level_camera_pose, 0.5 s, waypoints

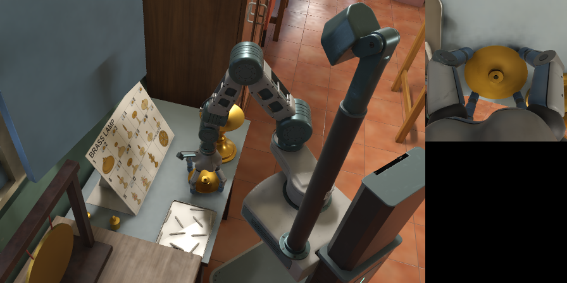R 58 1195 962, 0 100 0, 61 0 80, 125, tips 0 -72 157, 71 0 158, 0 73 158, -73 0 158. Base. Camera 1217, 5 72 69, 100 -7 0
R515799491500600500561500580125t500500500i500500500m500500500r500500500 B500500500

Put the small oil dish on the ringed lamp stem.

R507763492500600500510500599111t500515500i477500500m500475500r524500500
